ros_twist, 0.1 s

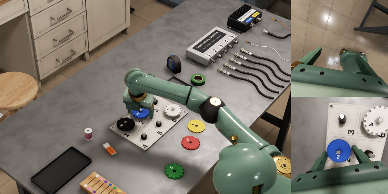R 744 -392 825, 5 -25 -97, -99 -17 -1, 80. L 421 332 782, 0 0 -100, 0 -100 0, 110. Camera 58 810 2121, 36 -66 -66, -87 -50 2

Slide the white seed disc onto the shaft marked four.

right_twist: {linear: {x: 0.000, y: 0.000, z: 0.027}, angular: {x: 0.00, y: 0.00, z: 0.00}}
right_gripper: {position: 0.080}
left_twist: {linear: {x: 0.000, y: 0.000, z: 0.000}, angular: {x: 0.00, y: 0.00, z: 0.00}}
left_gripper: {position: 0.110}
